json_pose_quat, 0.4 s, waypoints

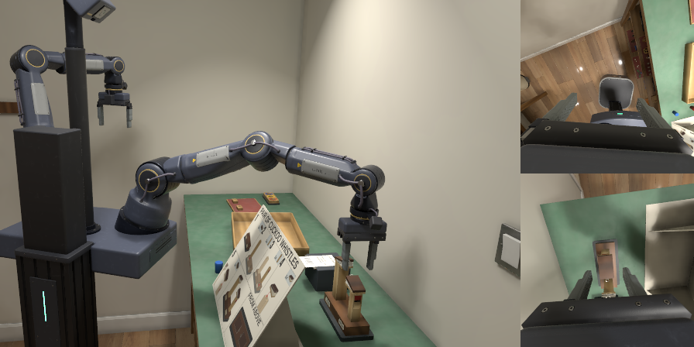R -69 -812 192, -1 1 -100, -38 92 2, 56. L 417 155 427, 0 0 -100, 0 -100 0, 110. Base. Camera -1105 -770 671, 95 20 -24, 22 -97 4
{"right": {"position": [-0.069, -0.812, 0.192], "rotation": [0.006, 0.195, -0.981, -0.007], "gripper": 0.056}, "left": {"position": [0.417, 0.155, 0.427], "rotation": [0.001, -1.000, 0.000, 0.001], "gripper": 0.110}, "base": [0.000, 0.000, 0.000]}

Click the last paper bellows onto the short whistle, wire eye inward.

{"right": {"position": [-0.092, -0.763, 0.257], "rotation": [0.005, 0.195, -0.981, -0.008]}, "left": {"rotation": [0.000, -1.000, 0.000, 0.001]}}
